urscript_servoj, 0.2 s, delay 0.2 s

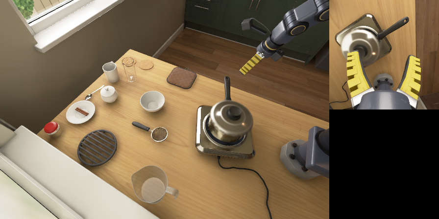R joints -22 -1 23 24 -61 26 45, 374 -39 370, 26 -14 -96, -27 -96 7, 69. Camera 406 505 760, 28 -49 -82, -87 -49 -1
servoj([-0.3914, -0.0143, 0.4036, 0.4229, -1.0586, 0.4551, 0.7781])
rq_move(55)

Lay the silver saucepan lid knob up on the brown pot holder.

servoj([-0.3430, -0.0091, 0.1691, 0.5558, -1.1126, 0.2938, 1.5398])
rq_move(58)
